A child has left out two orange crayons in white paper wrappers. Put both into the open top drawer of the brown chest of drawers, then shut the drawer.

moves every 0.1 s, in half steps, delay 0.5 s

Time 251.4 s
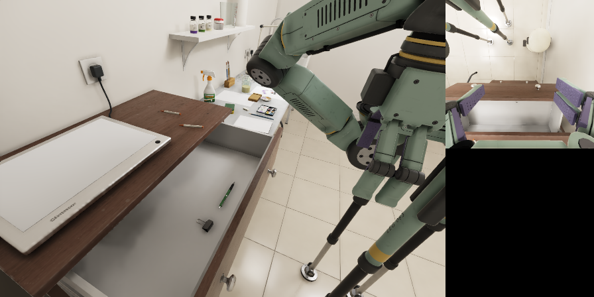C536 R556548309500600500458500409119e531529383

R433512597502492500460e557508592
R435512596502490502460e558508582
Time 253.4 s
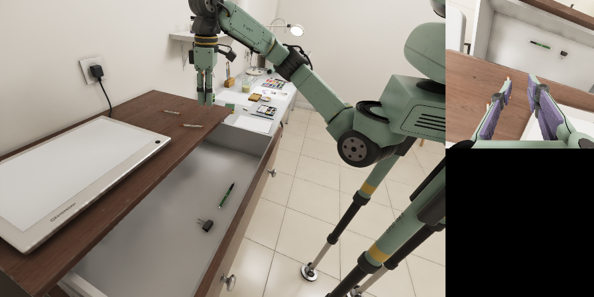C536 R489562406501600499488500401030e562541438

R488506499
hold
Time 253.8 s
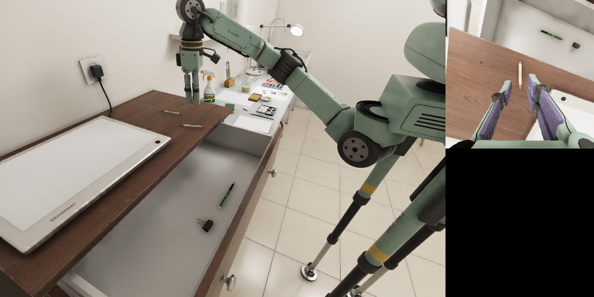C536 R478566416501600500491500400030e557544436

R498518498
R498538498e509506509
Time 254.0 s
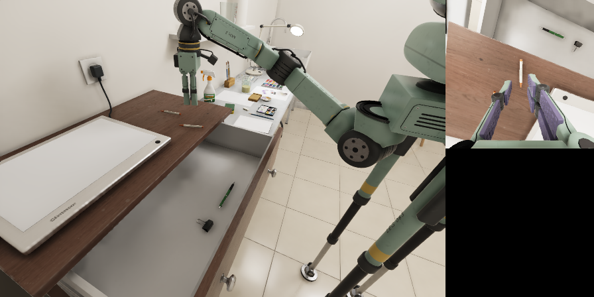C536 R477567416500600500492500400030e556544436

R496558498e518506514
R498564496
R498566496
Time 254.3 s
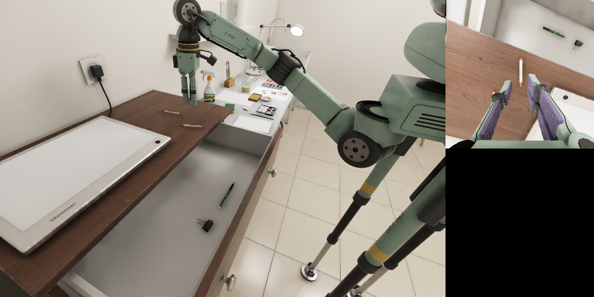C536 R476567416500600500492500400030e556544436

R498560498
R498548498
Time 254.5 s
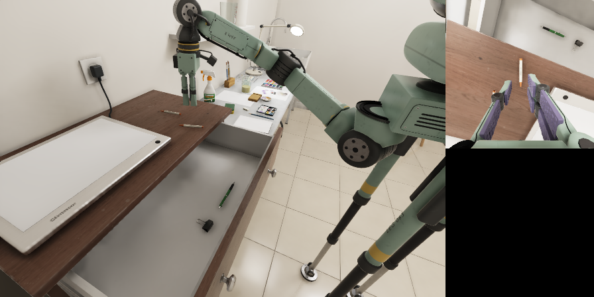C536 R476568416500600500492500400030e556545436

R500540498
R500532500
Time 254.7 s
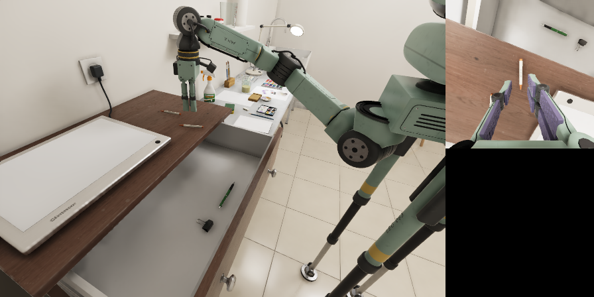C536 R476574416500600500492500400030e557545437

R500524500
R500514500
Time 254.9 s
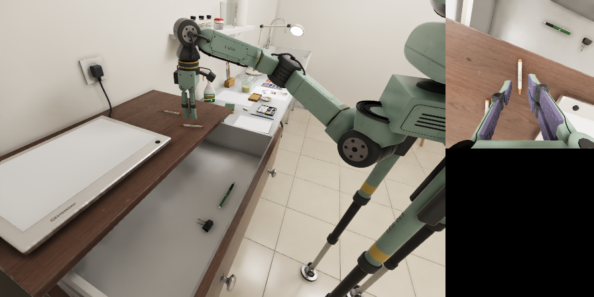C536 R476581415500600500492500400030e558548439

hold
hold
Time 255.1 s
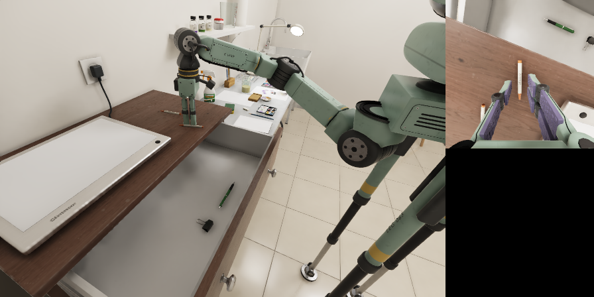C536 R475587415500600500492500400030e558551440

R500506500500500500470
hold
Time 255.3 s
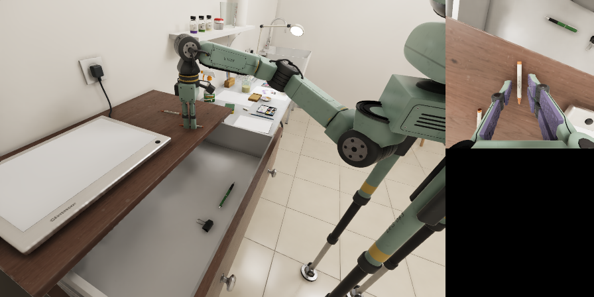C536 R475590415500600500492500400030e559553441

hold
hold
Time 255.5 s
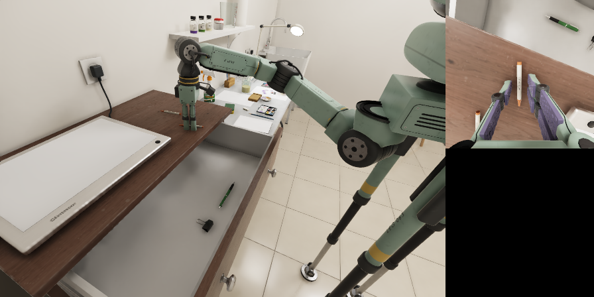C536 R475591415500600500492500400030e559553441

hold
hold
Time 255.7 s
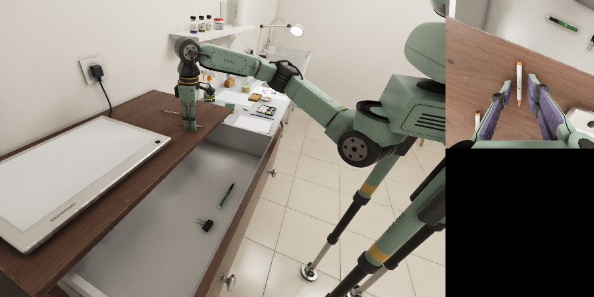C536 R475591415500600500492500400030e559553441

hold
hold
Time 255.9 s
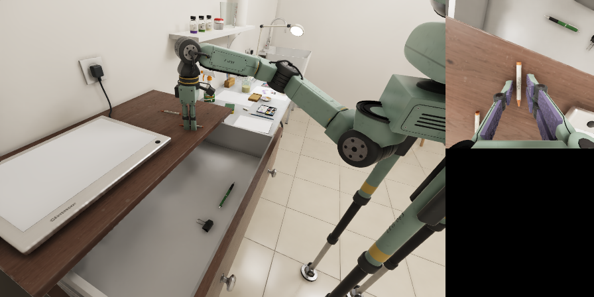C536 R475591415500600500492500400021e559553441

hold
hold
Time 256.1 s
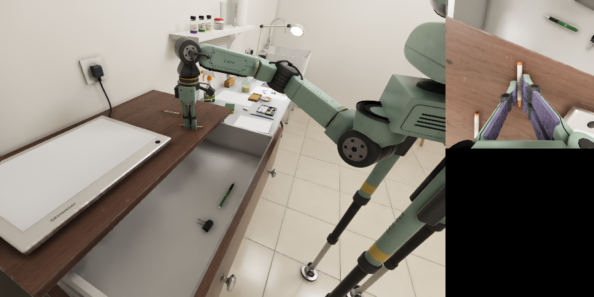C536 R475592415500600500492500400007e559554441

R500502502
hold
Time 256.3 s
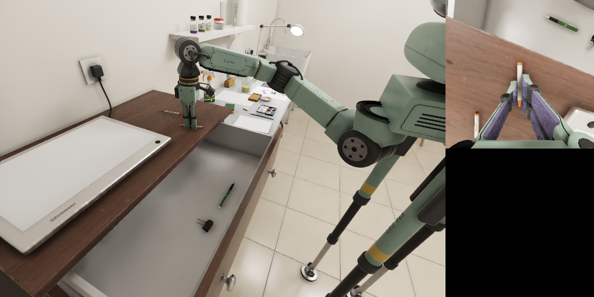C536 R475592415500600500492500400007e559554441

hold
R508482499
R520462498
R546448499500506500500
R569450502500512500500
R590464508500516498500
R604478512500520498500
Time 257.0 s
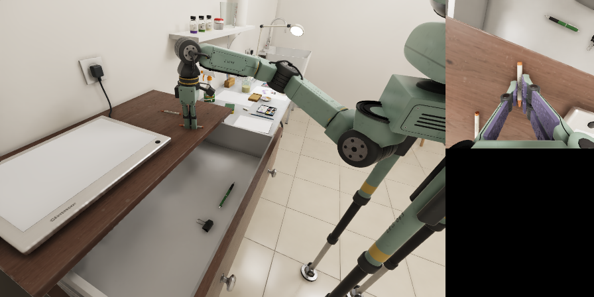C536 R476591415500600500492500400007e559554441

R610486513498522498500
R611492515498524498500e604490530
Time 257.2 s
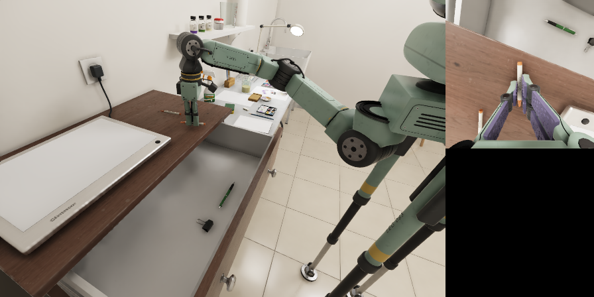C536 R478587414500600500491500400007e560552441

R604514514498524498500e613476519
R596540513500522498500e608486513
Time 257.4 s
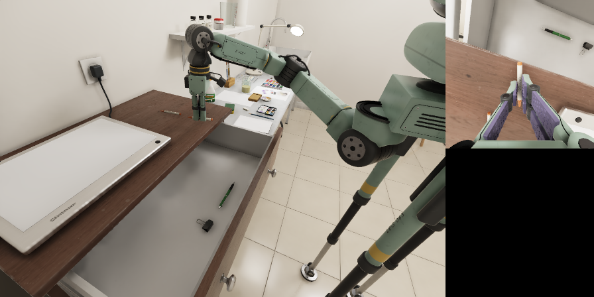C536 R486582415499600501486500401007e565549444

R574572509500516498500e581518517
R545594505498510498500e550542518
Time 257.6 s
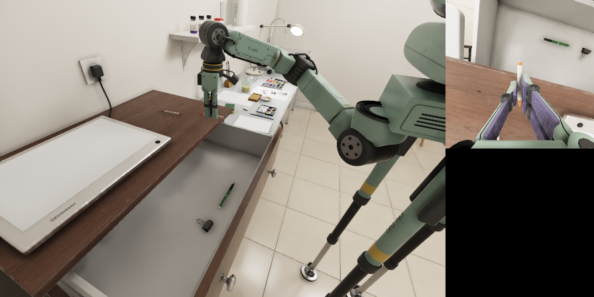C536 R497580416499600501479501402007e574548447

R518608502498506498500
R506608501
